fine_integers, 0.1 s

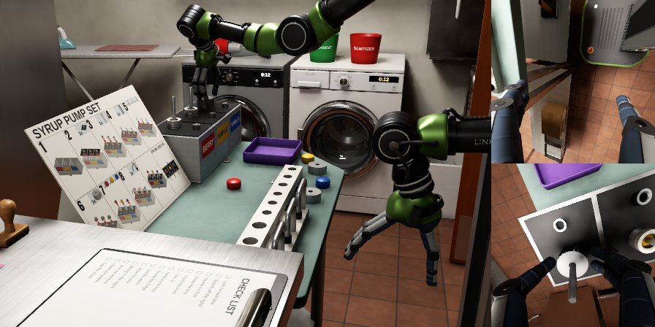R 685 -478 976, 0 0 -100, 26 97 0, 51, tips 0 -34 144, 12 33 146, -12 34 146. L 130 218 846, 25 0 -97, -97 3 -25, 126, tips 0 75 145, 12 -74 147, -12 -74 147. Base. Camera 181 1076 1340, 23 -91 -34, -97 -24 -1
68537,-47832,97629,4057,31143,5,5075,0,-3432,14403,1152,3342,14601,-1151,3364,14598,13040,21818,84607,-20557,21127,-2627,12610,0,7520,14543,1151,-7403,14656,-1151,-7403,14656,0,0,0

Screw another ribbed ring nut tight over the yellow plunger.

62877,-44953,98426,3514,31219,12,5774,0,-3832,14503,1152,3842,14601,-1151,3864,14598,13034,21821,84605,-20557,21128,-2635,12610,0,7519,14543,1151,-7410,14652,-1151,-7410,14652,1,8,1
